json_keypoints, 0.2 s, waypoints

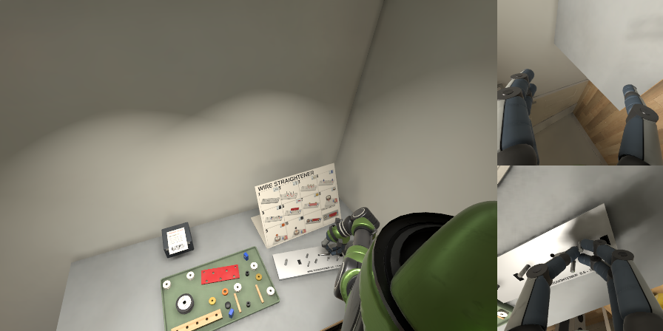R 392 -636 845, 0 -1 -100, -64 -77 1, 0, tips 0 -9 145, 12 9 147, -12 3 144. L 401 276 1037, 73 13 -67, -66 -12 -74, 126, tips 0 75 145, 12 -74 147, -12 -74 147. Base. Camera 106 -46 1771, 67 -39 -63, -51 -86 0
{"right": {"points": [392.9, -634.9, 964.6, 398.9, -628.1, 844.6, 386.0, -643.5, 844.7], "thumb": [0.0, -8.7, 145.1], "index": [11.5, 9.3, 146.8], "middle": [-11.5, 3.2, 144.5]}, "left": {"points": [313.7, 260.9, 1117.7, 353.0, 267.5, 983.0, 449.7, 284.3, 1091.2], "thumb": [0.0, 75.2, 145.4], "index": [11.5, -74.1, 146.5], "middle": [-11.5, -74.1, 146.5]}, "base": [0.0, 0.0, 0.000]}

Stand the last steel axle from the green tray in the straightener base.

{"right": {"points": [392.1, -634.9, 963.5, 399.7, -626.8, 843.5, 385.1, -643.9, 843.5], "thumb": [0.0, -11.2, 145.1], "index": [11.5, 11.8, 146.7], "middle": [-11.5, 6.8, 144.4]}, "left": {"points": [313.8, 260.9, 1117.7, 353.0, 267.4, 982.9, 449.7, 284.3, 1091.2]}, "base": [0.0, 0.1, 0.000]}
